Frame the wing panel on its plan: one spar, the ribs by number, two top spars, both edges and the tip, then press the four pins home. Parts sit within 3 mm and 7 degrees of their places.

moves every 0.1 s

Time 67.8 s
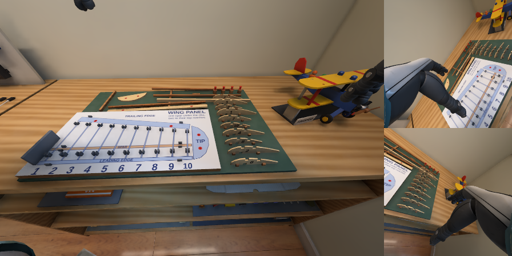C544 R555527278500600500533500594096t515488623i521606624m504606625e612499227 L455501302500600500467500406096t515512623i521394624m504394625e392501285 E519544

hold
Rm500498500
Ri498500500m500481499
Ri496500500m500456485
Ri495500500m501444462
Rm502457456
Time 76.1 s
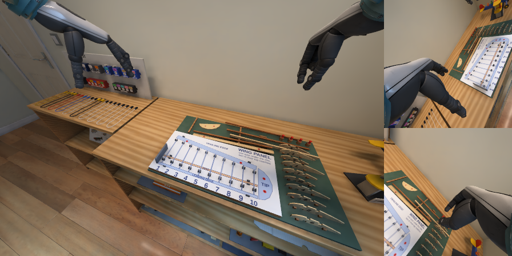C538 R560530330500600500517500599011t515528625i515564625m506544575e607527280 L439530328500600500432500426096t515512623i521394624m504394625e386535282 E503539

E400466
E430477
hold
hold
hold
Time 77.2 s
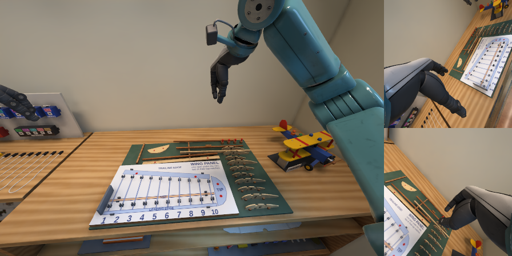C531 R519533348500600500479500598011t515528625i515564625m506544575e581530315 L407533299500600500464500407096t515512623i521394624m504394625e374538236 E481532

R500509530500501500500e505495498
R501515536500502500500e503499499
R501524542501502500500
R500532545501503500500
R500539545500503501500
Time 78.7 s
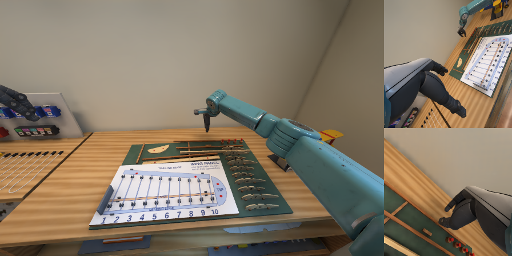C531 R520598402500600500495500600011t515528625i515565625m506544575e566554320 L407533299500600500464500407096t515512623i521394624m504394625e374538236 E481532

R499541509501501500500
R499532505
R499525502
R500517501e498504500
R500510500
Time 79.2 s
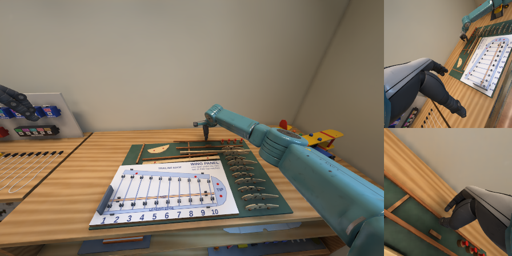C531 R519612404500600500495500600011t515528625i515565625m506544575e562561320 L407533299500600500464500407096t515512623i521394624m504394625e374538236 E481532

R500504500
hold
hold
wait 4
R501510499t500506500i500496501
R501519499500501500500
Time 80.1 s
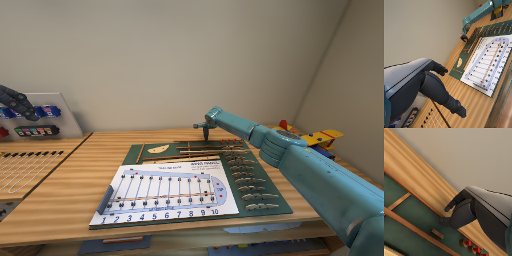C531 R519615404500600500495500600008t515531625i515563626m506544575e562562319 L407533299500600500464500407096t515512623i521394624m504394625e374538236 E481532

R501516500t500506500i500495500
Rt500505500i501493500
Rt500505500i501493500
Rt500505500i501493500
Rt500502499
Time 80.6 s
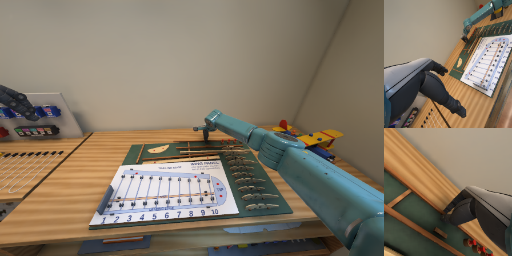C531 R519618404500600500496500600000t515537625i516557627m506544575e561564319 L407533299500600500464500407096t515512623i521394624m504394625e374538236 E481532

Rt500505498i501493497m500500499
Rt501509497i502490496m500500497
Rt501511497i502490496
Rm500500497
Rm500500497
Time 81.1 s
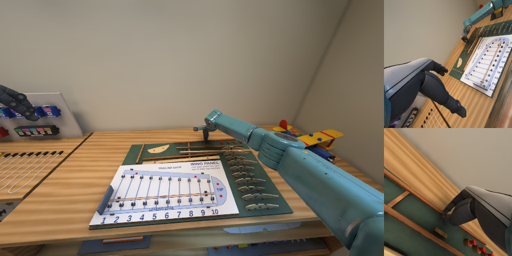C531 R519618404500600500496500600000t515537625i517555626m506544571e561564319 L407533299500600500464500407096t515512623i521394624m504394625e374538236 E481532

R500498500m500500497
R500488500
R499476498m500500497
R494472489
R488475478
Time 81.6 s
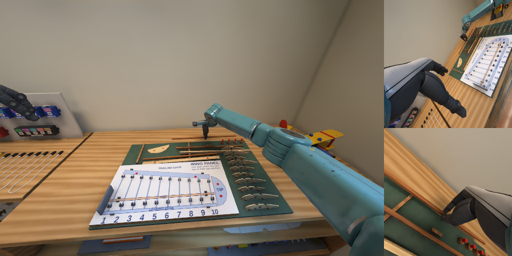C531 R518609401500600500496500600000t515537625i517555626m506544567e564561319 L407533299500600500464500407096t515512623i521394624m504394625e374538236 E481532

R481481466t502510497m500500497
R476485456
R474489451499500499500e511497499
R473491449m500501498e504496500
R472493449499500499500e498499500
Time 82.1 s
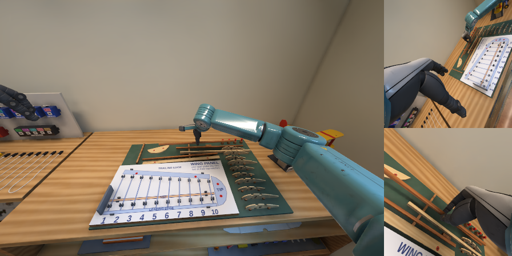C531 R505601377501600501496499600000t515537625i517555626m506545564e571559319 L407533299500600500464500407096t515512623i521394624m504394625e374538236 E481532

R472496449e493501501
R472498449
R471498449499500499500
R471499449
R471501449
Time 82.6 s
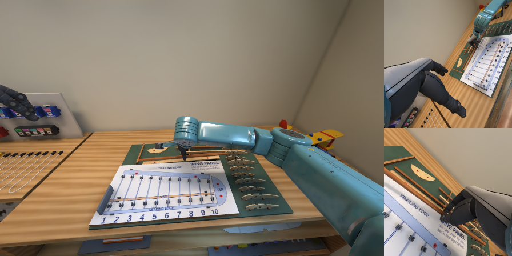C531 R490600350502600501496500600000t515537625i517555626m506545563e564561319 L407533299500600500464500407096t515512623i521394624m504394625e374538236 E481532

R472503449e470504501
R472504449500501499500e467497501
R473506450e464489500
R474509453e464482499
R479514462499500499500e469483498
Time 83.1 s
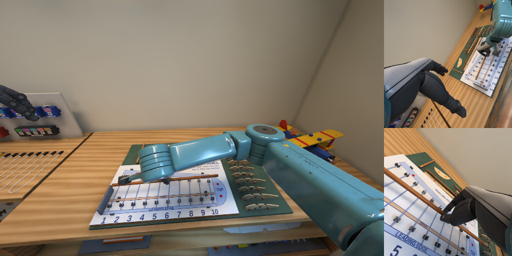C531 R476604324503600501497499600000t515537625i517555626m506545563e547558320 L407533299500600500464500407096t515512623i521394624m504394625e374538236 E481532

R485518474e476488498
R493518487e488496498
R498514496
R500508499
hold
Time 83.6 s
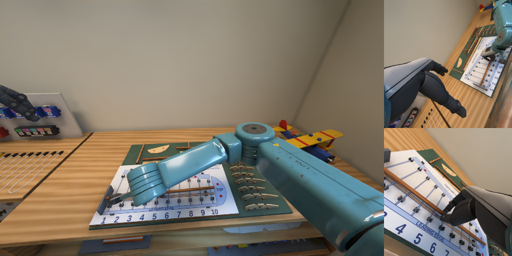C531 R473611318503600500497500600000t515537625i517555626m506545563e540556319 L407533299500600500464500407096t515512623i521394624m504394625e374538236 E481532

hold
hold
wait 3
R500503500500502499500
R500506500500505499500t503510497
R500507500500504499500
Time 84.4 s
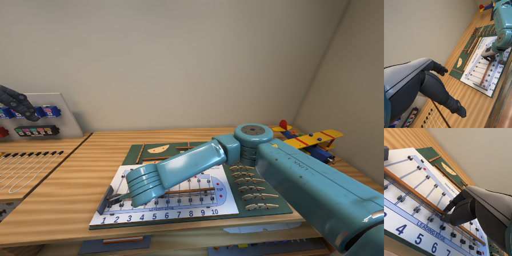C531 R473612318504600500501500600000t516537625i517555626m506545563e539557318 L407533299500600500464500407096t515512623i521394624m504394625e374538236 E481532

R500507500
R500506500
R499505500
R499503500
R499502499
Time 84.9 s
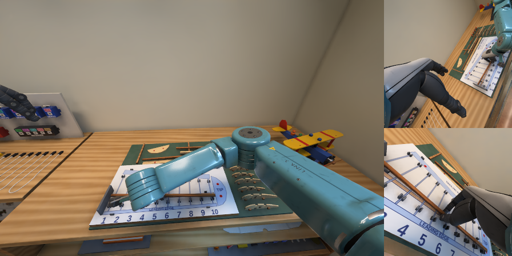C531 R473615318505600500502500600000t517537625i517555626m506545563e538559318 L407533299500600500464500407096t515512623i521394624m504394625e374538236 E481532

hold
R500501498
R500501499
R499501500
hold
hold
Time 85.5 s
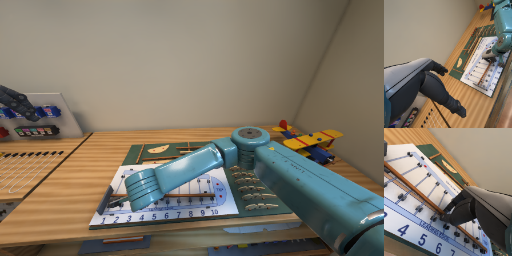C531 R473615318505600500502500600000t517537625i517555626m506545563e538559318 L407533299500600500464500407096t515512623i521394624m504394625e374538236 E481532

R500492500
R500484500e499484502
R500486500e498484502
hold
Rt501511496
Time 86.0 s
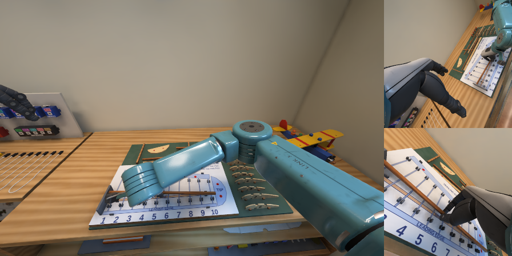C531 R473610318505600500502500600000t517537625i517555626m506545563e538554318 L407532298500600500464500407096t515512623i521394624m504394625e374538236 E481532

hold
hold
hold
hold
R500504500500495500500
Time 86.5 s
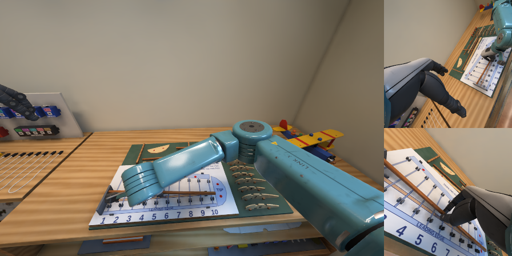C531 R473610318505600500502500600000t517538624i517555626m506545563e538554318 L407532298500600500464500407096t515512623i521394624m504394625e374538236 E481532

R501508500500491499500
R501509500500493499500
R500508500
R500506500
R500505500
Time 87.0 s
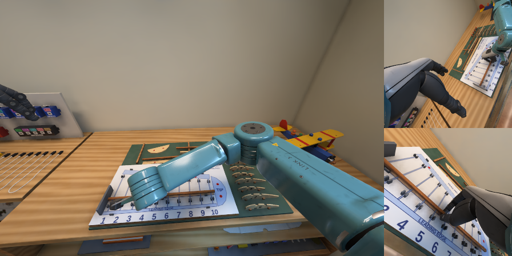C531 R473614318506600500493500600000t517538624i517555626m506545563e540556318 L407533298500600500464500407096t515512623i521394624m504394625e374538236 E481532

hold
R499502499
hold
R499502498
R499502499500500500500
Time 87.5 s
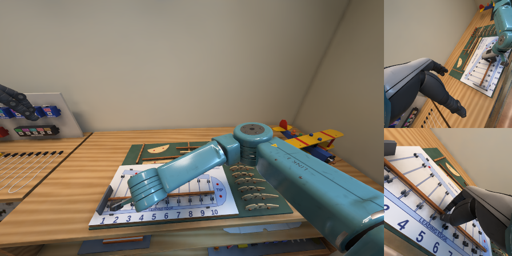C531 R473615318506600501493500600000t517538624i517556626m506545563e539556318 L407532298500600500464500407096t515512623i521394624m504394625e374538236 E481532

hold
hold
R500500500
Rt500510497
hold
hold
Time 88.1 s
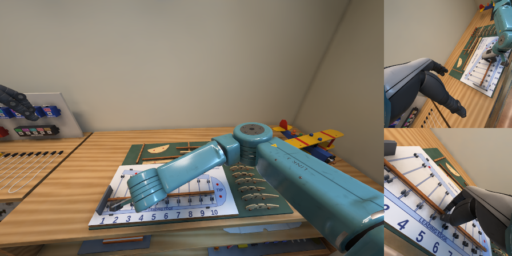C531 R473615318506600501493500600000t516538624i517556626m506545563e539556318 L407532298500600500464500407096t515512623i521394624m504394625e374538236 E481532

Rt500506498i500494498
Rt500501500i500499500
Rt500499500i500501500
Rt500499500i500502500
Rt500498500i500502500
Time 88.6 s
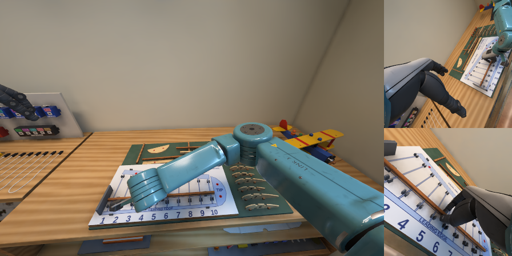C531 R473615318506600501493500600001t516535625i517557626m506545563e539556318 L407532298500600500464500407096t515512623i521394624m504394625e374538236 E481532

Rt501498500i500503500
Rt500495500i499507500m500499503
Ri499507499m500498504
Rt499498500m500497505
Ri499501500m500500506
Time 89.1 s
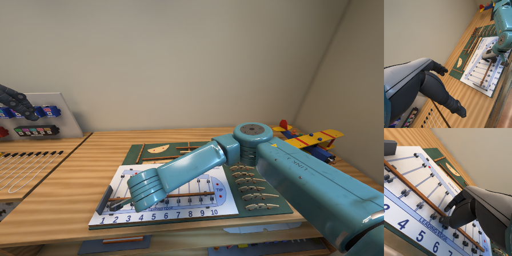C531 R473615318506600501493500600007t516531625i516564625m506542568e539556318 L407532298500600500464500407096t515512623i521394624m504394625e374538236 E481532

Rm500500505
Ri500498500m500501504
hold
Rm500500502
Rm500500502
R500498500t500503499i500499499
R500492500t500507498i500495499m500501499
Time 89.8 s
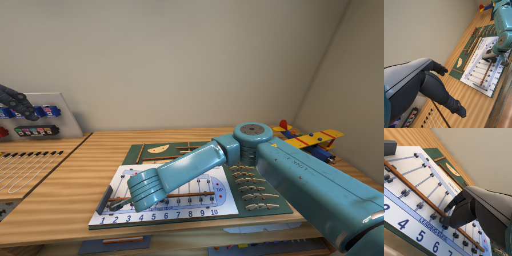C531 R473614318506600501493500600006t515532625i516562625m506543574e539556318 L407532298500600500464500407096t515512623i521394624m504394625e374538236 E481532

R505487502t500502499i499500500m500501500
R518486508t500504499i500497499m500500499
R532488515500501501500t501505498i501495498m500500497
R544491521t501506499e550491506
R551494524500501501500t500505499m500500497e558490502
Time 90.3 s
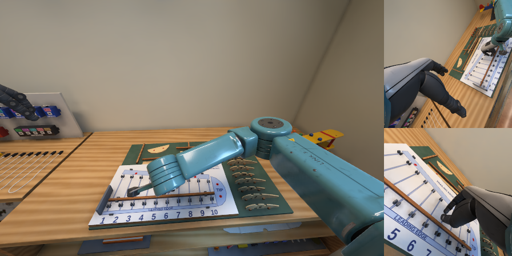C531 R485608323504600501494500600000t516539622i516556623m507544571e553552321 L407532298500600500464500407096t515512623i521394624m504394625e374538236 E481532

R553495525i500498500m500500497e561492497
R554497525500501500500t499492502i499505502m500500503e560495491
R554498525500502500500m500499504e560495486
R554498525500502501500i499505502e557495481
R553499525m500500502
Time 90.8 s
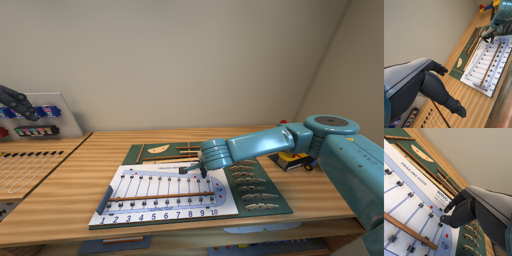C531 R514606337503600501496499600002t515534624i516559625m507543573e586549315 L407533298500600500464500407096t515512623i521394624m504394625e374538236 E481532

R553500525499501501500
R554499526
R554500525500501501500
R554502525
R553503525500502501500e530496470
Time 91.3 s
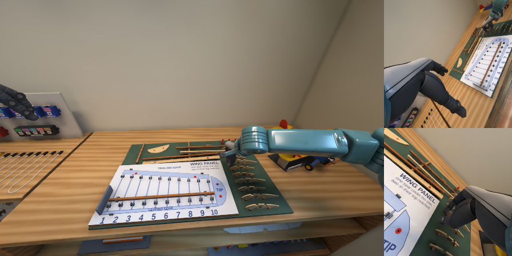C531 R542606350501600500497500600004t515533624i515560625m507543574e611549299 L407532298500600500464500407096t515512623i521394624m504394625e374538236 E481532

R552504525
R548505522
R540509518501501500500
R528513513
R514521507
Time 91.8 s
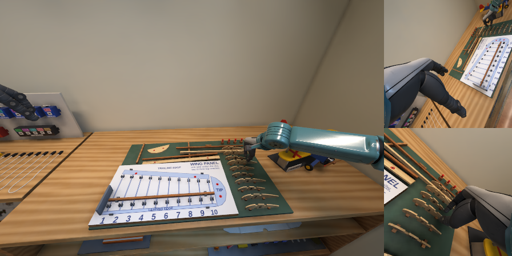C531 R565611361500600500500500600004t515533624i515560625m507543574e619549288 L407532298500600500464500407096t515512623i521394624m504394625e374538236 E481532

R504523502500500500500
R500514500
R499504499
hold
hold
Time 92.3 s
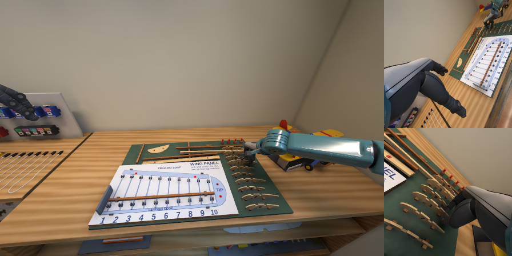C531 R566617361500600500500500600004t515533624i515560625m507543574e619550289 L407532298500600500464500407096t515512623i521394624m504394625e374538236 E481532

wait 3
R500500501t500504500i501495500
R500500501500501500500t500505500
R500500501t500505500i501495500
Rt500504500i500494500
Rt500504500i500495500
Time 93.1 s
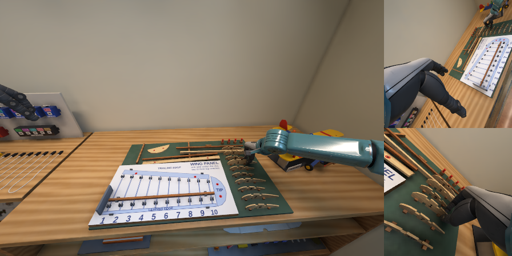C531 R566617362500600500500500600000t515538624i516555626m507543574e619550289 L407532298500600500464500407096t515512623i521394624m504394625e374538236 E481532

Rt500504500
Rt500502499i501496498
Rt500506497i501492497m500500499
R500498500t501509496i502489496m500500497
R500486500i502491497
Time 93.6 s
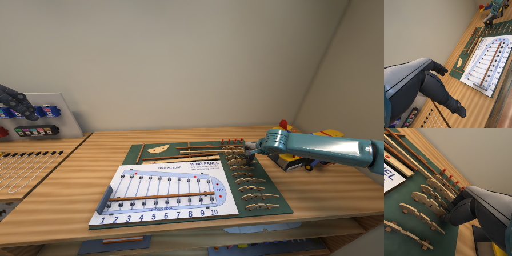C531 R566617362500600500500500600000t515539624i516552626m507543573e619550289 L407532298500600500464500407096t515512623i521394624m504394625e374538236 E481532

R498475499500499500500m500500497
R484476496500495500500m500500497
R469484493500490500500m500500497
R455491490501485500500
R446493488501483500500m500500497e483496521
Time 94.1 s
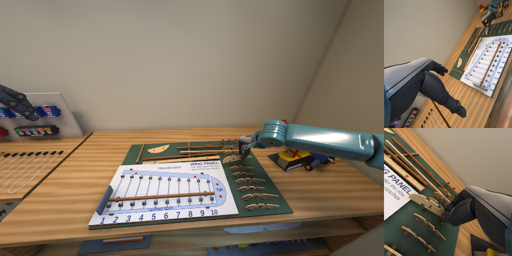C531 R554607359500600501487499599000t515539624i517552626m507543568e617549292 L407532298500600500464500407096t515512623i521394624m504394625e374538236 E481532

R442495487501482501500
R442495487501481501500
R442497486501481500500m500500497
R442497486501481501500e473498524
R442498486501481501500e469497524
